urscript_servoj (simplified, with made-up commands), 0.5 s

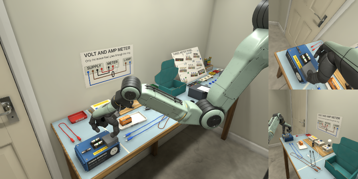R joints -52 21 100 -17 -87 25, 489 455 108, 1 0 -100, 92 38 1, 36, tips 20 18 140, 20 94 139, 8 52 89, -13 48 79. Torso joints 699. Base. Camera 7 727 572, 66 -62 -43, -69 -72 -2
servoj([-0.9109, 0.3604, 1.7450, -0.3049, -1.5221, 0.4412])
rq_move(175)
set_thumb([0.020, 0.018, 0.140])
set_index([0.020, 0.094, 0.139])
set_middle([0.008, 0.052, 0.089])
set_ring([-0.013, 0.048, 0.079])
set_torso([0.699])
set_base([0.000, 0.000, 0.0000])

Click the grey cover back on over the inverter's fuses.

servoj([-0.9905, 0.3814, 1.7039, -0.5244, -1.6645, 0.8004])
rq_move(184)
set_thumb([0.020, 0.020, 0.138])
set_index([0.021, 0.091, 0.139])
set_middle([0.008, 0.052, 0.087])
set_ring([-0.013, 0.049, 0.078])
